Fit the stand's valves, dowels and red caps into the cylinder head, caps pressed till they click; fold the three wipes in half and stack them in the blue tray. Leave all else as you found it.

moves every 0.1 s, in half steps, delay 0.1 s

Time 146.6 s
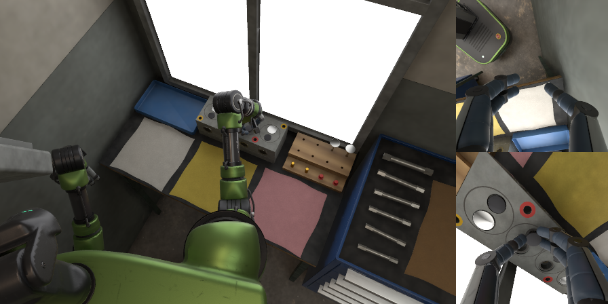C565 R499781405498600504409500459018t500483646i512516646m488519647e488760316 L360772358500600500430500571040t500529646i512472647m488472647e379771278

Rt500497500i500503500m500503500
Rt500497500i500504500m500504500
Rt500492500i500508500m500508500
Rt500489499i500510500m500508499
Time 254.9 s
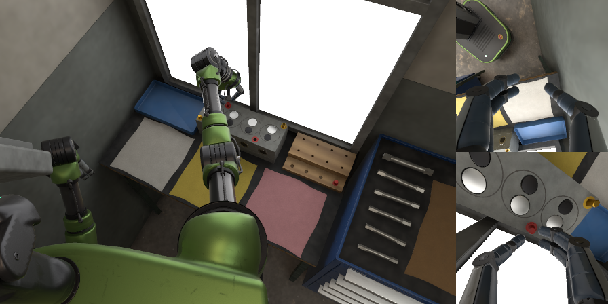C565 R481774431493600502401493486021t500480645i512518647m488518646e480727342 L360760358500600500430500571040t500529646i512472647m488472647e379758278

R551460405
R560468407
R572478414498504499500
R583490424498506499500
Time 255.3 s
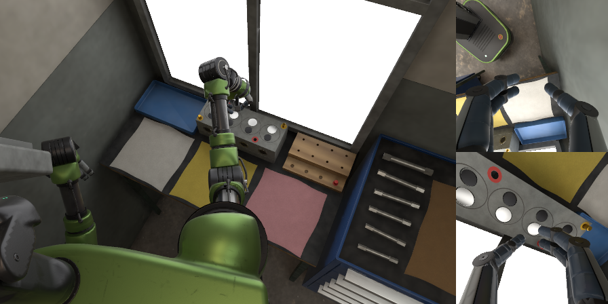C565 R491768415493600503401493487021t500480645i512518647m488518646e485739330 L360760358500600500430500571040t500529646i512472647m488472647e379758278

R591498430498508499500
R594502433498508499500
R596502433497508497500
R596502433497508497500
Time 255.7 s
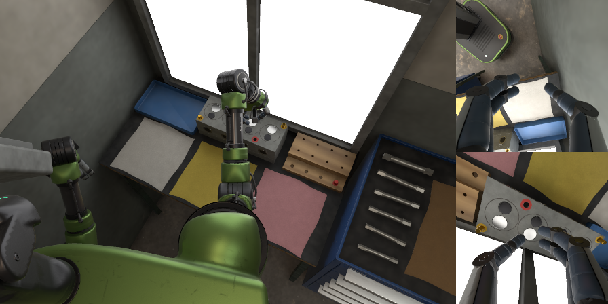C565 R507768404494600502401494491021t500480645i512518647m488518646e491745321 L360760358500600500430500571040t500529646i512472647m488472647e379758278

R596502433
R594502435499506498500
R594500435499508498500
R594500435499508496500
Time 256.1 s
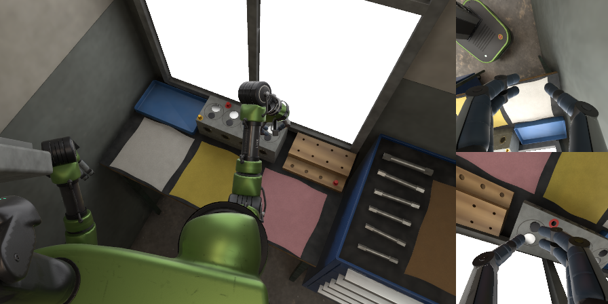C565 R523768392495600502400495495021t500480645i512518647m488518646e497749313 L360760358500600500430500571040t500529646i512472647m488472647e379758278

R594502435497508497500
R595508437498506499500
R596516441498506499500
R597520445499506498500
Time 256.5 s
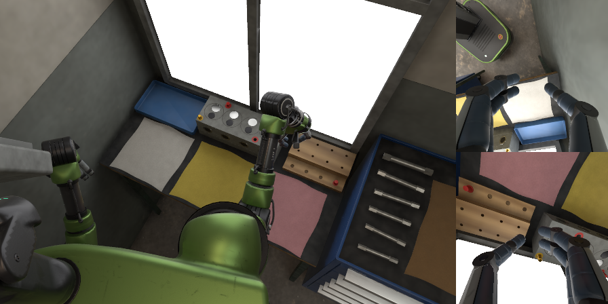C565 R539770381495600501400495500021t500480645i512518647m488518646e501752307 L360760358500600500430500571040t500529646i512472647m488472647e378758278

R599524446
R598524447499504498500
R598526447499504498500
R597526445499506498500
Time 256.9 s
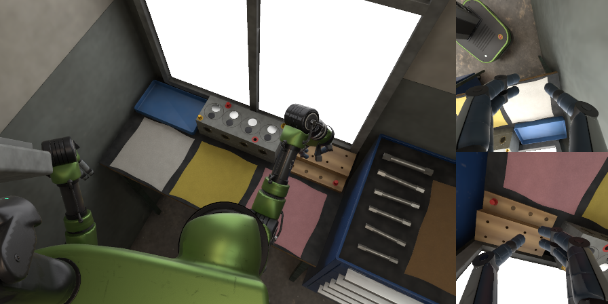C565 R557774372496600500400496503021t500480645i512518647m488518646e506753302 L361760358500600500430500571040t500529646i512472647m488472647e379758278

R596528447
R585542452499504498500
R571560462
R552576471
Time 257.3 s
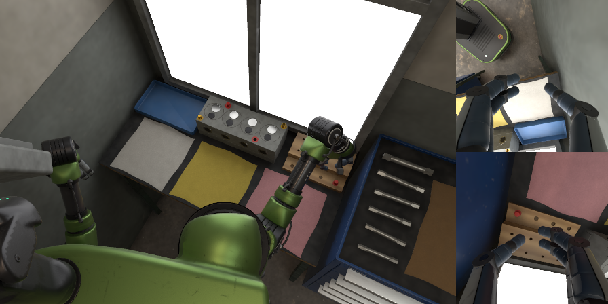C565 R572781364496600500400496505021t500480645i512518647m488518646e509754298 L361760358500600500430500571040t500529646i512472647m488472647e378758278

R538582479
R523572486
R510556491501500498500
R503536495
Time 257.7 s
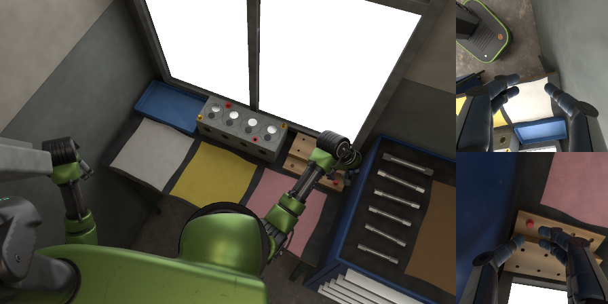C565 R577794361496600500400496505021t500480645i512518647m488518646e509754295 L361760358500600500430500571040t500529646i512472647m488472647e378758278

R501524498
R499512498
hold
hold
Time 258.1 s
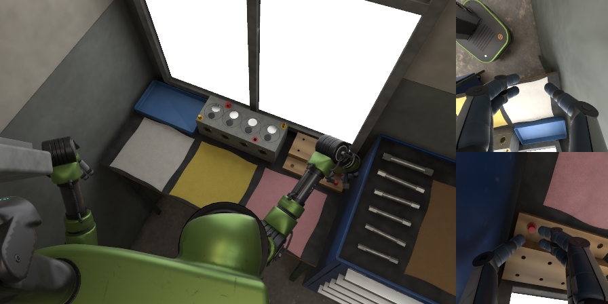C565 R577798361497600500400497505021t500480645i512518647m488518646e509755295 L361760358500600500430500571040t500529646i512472647m488472647e378758278

hold
R499498498
hold
R499500498
R499502498
R498508499
R498512499
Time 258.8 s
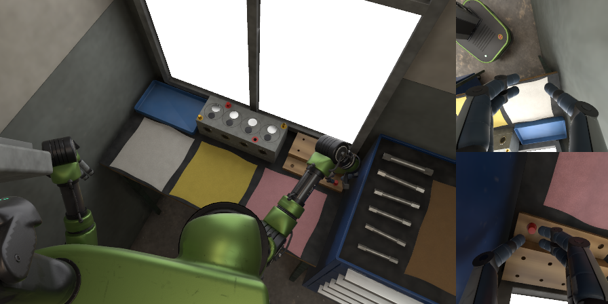C565 R577799361497600500400497505021t500480645i512518647m488518646e509755294 L361760358500600500430500571040t500529646i512472647m488472647e378758278

R498514499
R498516499
R498516499
R498514499
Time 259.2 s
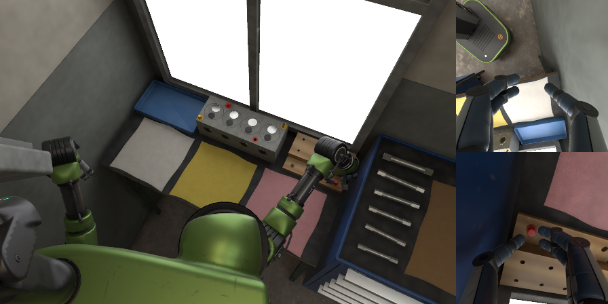C565 R577802361497600500400497505021t500480645i512518647m488518646e508755294 L361760358500600500430500571040t500529646i512472647m488472647e378758278

R499510498
R499508498
hold
R499502498
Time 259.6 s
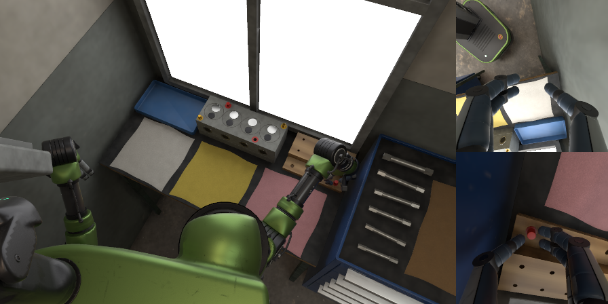C565 R577803361497600500400497505021t500480645i512518647m488518646e508755294 L361760358500600500430500571040t500529646i512472647m488472647e378758278

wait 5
R498498499
hold
hold
R498498499t500505500i500495500m500496500
hold
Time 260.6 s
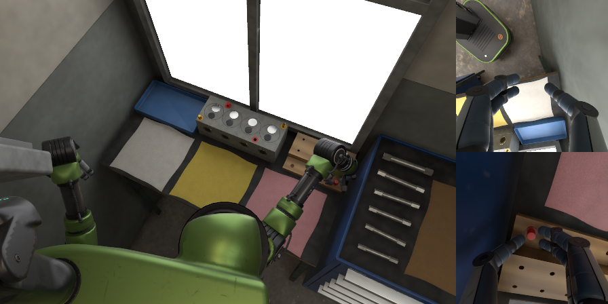C565 R577804361497600500400497505019t500481645i512518647m488517646e508755294 L361760358500600500430500571040t500529646i512472647m488472647e378758278

Rt500505500i500494500m500496500
Rt500505500i500494500m500495500
Rt500505500i500494500
Rt500501500i500499500m500495500
